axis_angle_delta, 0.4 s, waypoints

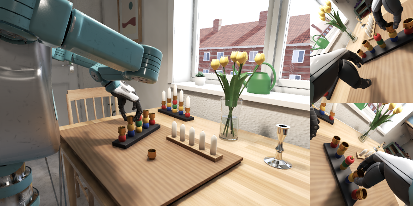R 431 -11 125, 1 0 -100, 77 -64 1, 22, tips 14 29 124, 23 65 125, 5 65 125. L 519 160 125, 0 0 -100, -64 76 0, 52, tips 15 -13 124, 24 -80 126, 6 -80 125. Base. Camera 19 -706 374, 60 77 -23, 79 -62 0

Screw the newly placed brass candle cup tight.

right position: 0.1 0.0 0.0; rotation: -0.01 0.04 1.00 14.2; gripper: 2.6; thumb: 0.0 -0.3 0.0; index: 0.0 0.3 0.0; middle: 0.0 0.2 0.0
left position: 0.1 0.0 0.0; thumb: 0.0 0.1 0.0; index: 0.0 -0.1 -0.1; middle: 0.0 0.0 0.0
base: 0.0 0.0 0.0
